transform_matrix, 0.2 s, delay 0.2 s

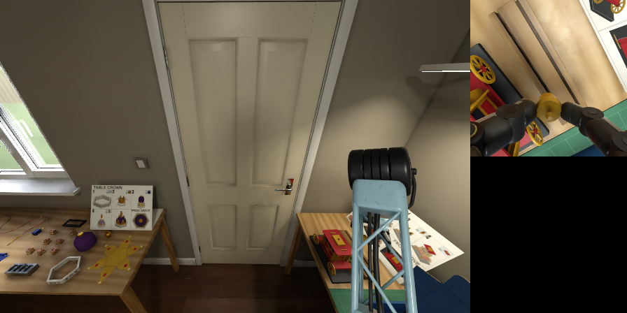R 724 -304 175, 0 -6 -100, -34 -94 6, 22, tips 0 -24 175, 30 95 176, 0 22 178, -30 98 175. Base. Camera 28 227 940, 85 22 -47, 25 -97 0
matrix: 0.941 -0.339 -0.003 0.724 -0.339 -0.939 -0.058 -0.304 0.017 0.055 -0.998 0.175; gripper: 0.022; thumb: 0.000 -0.024 0.175; index: 0.030 0.095 0.176; middle: 0.000 0.022 0.178; ring: -0.030 0.098 0.175
base: 0.000 0.000 0.000

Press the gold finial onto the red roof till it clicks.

matrix: 0.999 -0.031 0.012 0.708 -0.030 -0.998 -0.060 -0.252 0.014 0.060 -0.998 0.200; gripper: 0.007; thumb: 0.000 0.004 0.162; index: 0.030 0.096 0.176; middle: 0.000 -0.022 0.154; ring: -0.030 0.097 0.176
